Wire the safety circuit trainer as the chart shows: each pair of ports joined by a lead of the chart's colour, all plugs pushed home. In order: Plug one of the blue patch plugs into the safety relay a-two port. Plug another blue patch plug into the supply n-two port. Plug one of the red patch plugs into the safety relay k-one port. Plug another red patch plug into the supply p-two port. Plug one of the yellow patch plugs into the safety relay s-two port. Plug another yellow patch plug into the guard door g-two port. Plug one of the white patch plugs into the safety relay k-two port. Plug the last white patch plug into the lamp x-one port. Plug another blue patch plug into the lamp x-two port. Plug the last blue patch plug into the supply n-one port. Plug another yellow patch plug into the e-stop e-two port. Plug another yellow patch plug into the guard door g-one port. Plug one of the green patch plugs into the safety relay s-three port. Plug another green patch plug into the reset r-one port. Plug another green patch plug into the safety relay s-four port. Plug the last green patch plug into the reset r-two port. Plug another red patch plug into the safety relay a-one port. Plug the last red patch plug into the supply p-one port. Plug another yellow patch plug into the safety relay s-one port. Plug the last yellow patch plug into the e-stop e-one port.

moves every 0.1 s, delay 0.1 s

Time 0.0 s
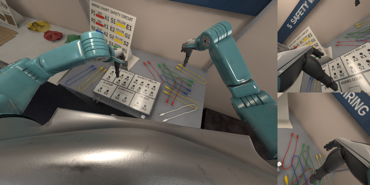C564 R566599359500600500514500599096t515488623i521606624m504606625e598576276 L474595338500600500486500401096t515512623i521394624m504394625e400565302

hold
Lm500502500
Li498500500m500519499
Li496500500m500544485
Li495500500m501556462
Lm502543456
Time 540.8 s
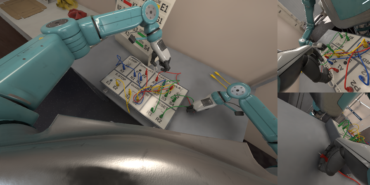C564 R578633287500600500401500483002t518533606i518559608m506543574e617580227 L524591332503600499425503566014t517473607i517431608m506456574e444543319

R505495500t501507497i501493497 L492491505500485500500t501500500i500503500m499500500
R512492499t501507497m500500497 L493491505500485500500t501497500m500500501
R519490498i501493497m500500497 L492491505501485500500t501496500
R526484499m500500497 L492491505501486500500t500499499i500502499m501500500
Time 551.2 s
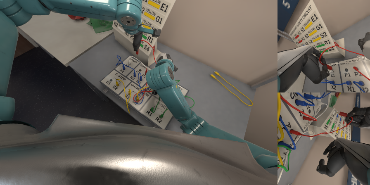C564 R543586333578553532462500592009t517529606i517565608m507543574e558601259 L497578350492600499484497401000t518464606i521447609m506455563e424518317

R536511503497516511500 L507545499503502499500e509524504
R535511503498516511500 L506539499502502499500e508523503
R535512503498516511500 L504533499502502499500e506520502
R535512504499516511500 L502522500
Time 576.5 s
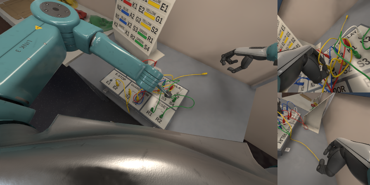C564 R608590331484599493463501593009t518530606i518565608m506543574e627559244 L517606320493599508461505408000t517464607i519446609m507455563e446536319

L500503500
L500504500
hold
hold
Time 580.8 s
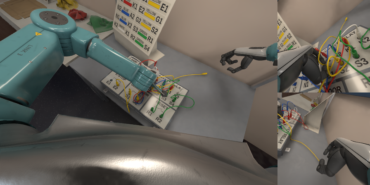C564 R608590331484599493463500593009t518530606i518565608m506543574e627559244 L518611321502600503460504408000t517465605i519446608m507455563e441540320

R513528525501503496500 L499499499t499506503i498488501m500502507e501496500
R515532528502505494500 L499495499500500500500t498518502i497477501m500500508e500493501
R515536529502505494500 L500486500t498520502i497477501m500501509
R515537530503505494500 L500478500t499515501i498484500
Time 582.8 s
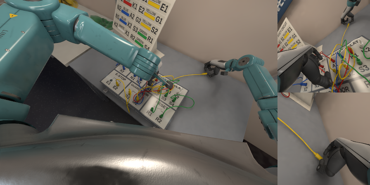C564 R618630354499600499481500598009t518530606i518565608m506543574e612573261 L517595320501600502460503408031t515485608i516421609m507457574e439529320

R500506500
R500502500
hold
hold
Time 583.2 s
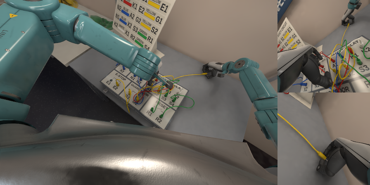C564 R617633353499600500481500598009t518530606i518564608m506543574e611575261 L517595320501600502460503408031t515485608i516421609m507457574e439529320

R500501500t500503500i501497500 L502497500500502499500t501498498i501503499
Rt500505500i501495500 L504493500500504498500t501492498i501509499
L504492500501504497500t501489498i501512499
Ri500495500 L504492500501504497500t501489500i501511500
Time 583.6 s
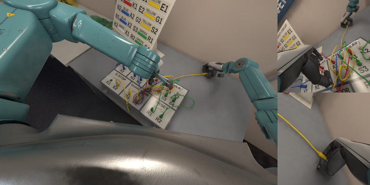C564 R617633353499600500481500598005t518533606i518561608m506543574e611575261 L518593320503600502457504410025t516481607i516426608m507457574e439529320

Ri500495500 L506490500500506497500t500500499i500501499
Rt500497500i500499500 L507489500500507497500t500505500i500502500
R498496498t500501498i500498498m500500499 L508488500500507496500t500501500i500502500
R495491496500500501500t501504497i501496497m500500497 L509488499500507496500t500499500
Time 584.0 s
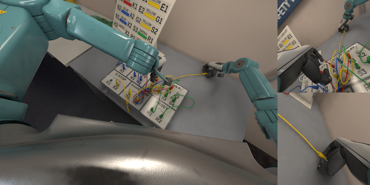C564 R617633353499600499481500598003t518532606i518559608m506543574e611575261 L521589320508600503450506414019t517478606i517432608m507457574e436527319

R490485494498499504500t501506497i501495497 L509487499500507496500t500496500
R485482491496499508500t500506498i501494498m500500497 L508487499500508496500t501495500
R478478487494498512500t500506498i501494498m500500497 L508488500500508495500t500498499i500503499
R473475483492498515500m500500497 L509489500500507495500t500499500i500500499e496494499
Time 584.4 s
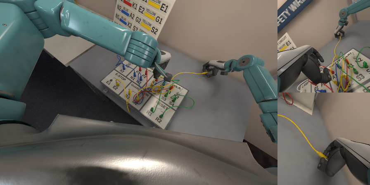C564 R611626350491599496480502598001t518534605i519557607m506544571e613574259 L525583320514599502441510420013t517474607i517435608m507457574e434526319

R471474482491498517500t501507497i501494497m500500497e508493496 L509488499499507496500i500501499e496494499
R471474481490499517500i501493497m500500497 L509488499499508496500t501498500i500499500e496496499
R470474481490499517500 L509488500499508496500i500499501
R469475481490499516500m500500497 L509488499499507496500
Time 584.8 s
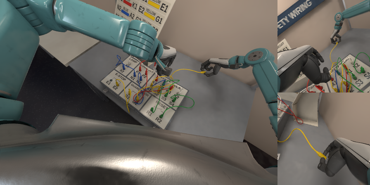C564 R598615342468593483477510597001t518535606i519557607m506544567e616571256 L529578319520598499433513427011t517472606i518435607m507457574e432524319

R469476481490499516500 L509488499499507496500
R469476481490500516500 L509489500499508496500
R469477481490500516500m500501498 L509489499499508496500
R469477481490501516500 L509489499499507496500
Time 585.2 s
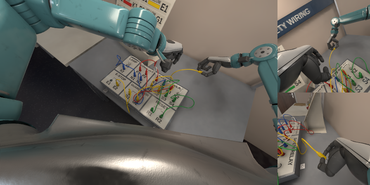C564 R584604333448580470473518595001t518535606i518557608m506544564e617571254 L533573319525597495426516435011t518471606i518435608m507457574e431523319

R470477481490501515500 L510489499499507496500
R470477481490501515500 L510489499499508496500
R469478481490501515500 L510489499499508496500
R469477481490502515500 L510490499498507496500
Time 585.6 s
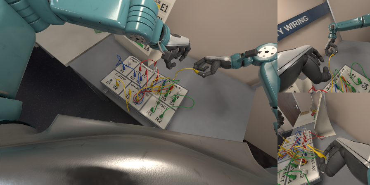C564 R570594324432562461470525592001t518535606i518557608m506545563e618572251 L537568318530595490420519443011t518471606i518435608m507457574e431522318

R470477481489502514500 L510491499498507496500
R470478481489502514500 L510492499499507496500
R469478481490503514500 L508494499499505497500
R470479481490503514500 L506497499499504498500e503497500
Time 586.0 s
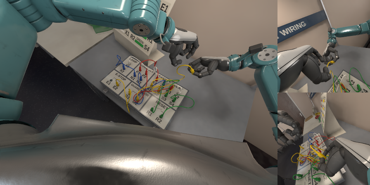C564 R557583316420541455467533589001t518535606i518557608m506545563e617574248 L542564318534593485416523451011t518471606i518434608m507457574e432521319

R477484485492502511500 L505498499499503499500
R485490490495502507500 L504499499499503499500
R492494495497501504500 L503500499
L501501500
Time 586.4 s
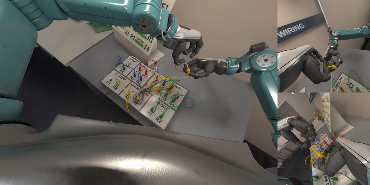C564 R548576310414525455466537586001t518535606i518557608m506545563e617577244 L544563317535592482414523455011t518471606i518434608m507457574e433520318

hold
hold
hold
hold
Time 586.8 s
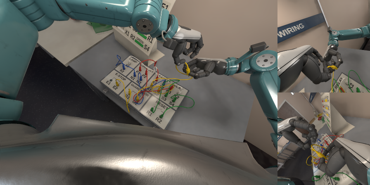C564 R547576310414524455465537586001t518535606i518557608m506545563e617577244 L544563317535592482414524455011t518471606i518434608m507457574e434521319

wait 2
L500501499499498500500
L501502498498495500500
L501503497498493501500
L501502497498492501500
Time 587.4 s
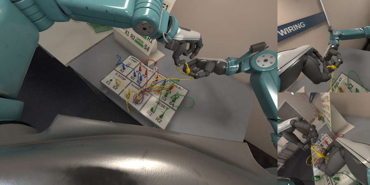C564 R547576310414524455465537586001t518535606i518557608m506545563e617577244 L544564316535592482416522450011t518471606i518434608m507457574e434521319

L500502498497492500500
L500503498497492500500
L500503498497492501500
L501503498497492501500
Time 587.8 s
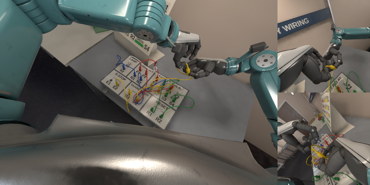C564 R547576310414524455465537586001t518535606i518557608m506545563e617577243 L544565315537591483423520440011t518471606i518435608m507457574e435523319

L501503497498492500500
L501503497498492500500
L501503498497492500500
L501503499497492500500
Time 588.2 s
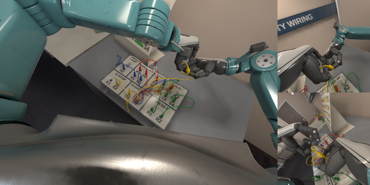C564 R547576310414524455465537586001t518535606i518557608m506545563e617577244 L545566315538591484430517430011t518471606i518434608m507457574e437524319

L501503498497492500500e506500500
L501503498497492500500
L501502498498492500500
L501503499498492499500
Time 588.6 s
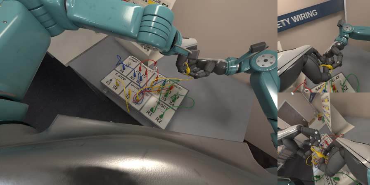C564 R547576310414524455465537586001t518535606i518557608m506545563e617577244 L545567314540590484439514422011t518471606i518434608m507457574e439525319

L502504498498493499500
L503506497498495500500
L504507497499497500500
L504508498m499499501
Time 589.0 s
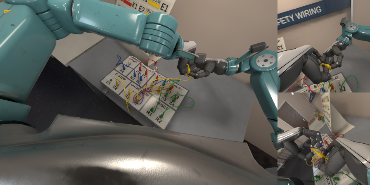C564 R547576310414524455465537586001t518535606i518557608m506545563e617577244 L546569313543589486447512416011t518471606i518434608m507457574e442527319

hold
L501502499
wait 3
Lm500500502
hold
hold
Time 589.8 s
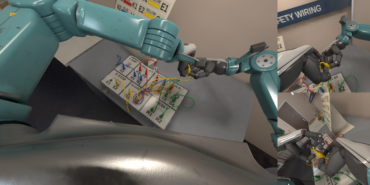C564 R548576310414524455465537586001t517535606i518557608m506545563e617577243 L547571313543589486447512416011t518471606i518434608m506457574e443528319

hold
Lm501499501
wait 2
L501500500t500498501i500503500m500500501
L502500499t500495501i501505500m499500500
Lt500496500
Lt500497500i501505500
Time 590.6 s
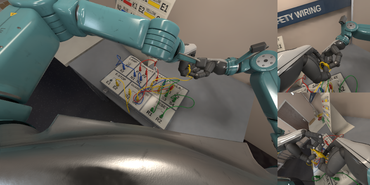C564 R548576310414524455465537586001t517535606i518557608m506545563e617577243 L548571312543589486447512416007t518468607i518438608m506456574e443528319

Li500505500
Lt500499500i500505500
Lt499498500i500505500
Lt500497500i501505500
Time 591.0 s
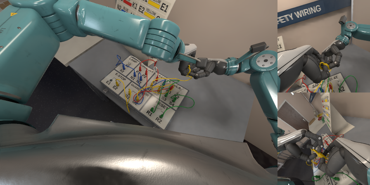C564 R548576310414524455465537586001t517535605i518557608m506545563e617577243 L548571312543589486447512416002t518466607i519443608m506456574e443528319

Lt500497500i500501500
Lt500497499
Lt500499498i500503498
Lt500496497i501508496m500500498
